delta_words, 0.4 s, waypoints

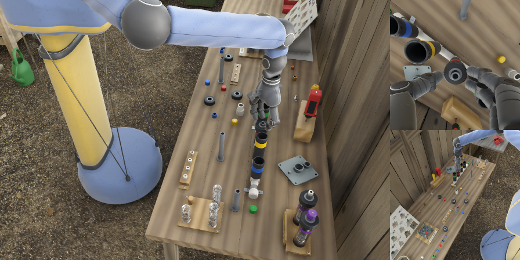R 259 850 914, 1 100 0, -37 0 93, 45, tips 0 -35 176, 15 32 178, -15 32 178. Base. Camera 1019, 0 70 71, 100 0 0

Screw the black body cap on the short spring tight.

R right 1 down 3 ccw 26 open 6t500498501i500503500m500504500 B500500500
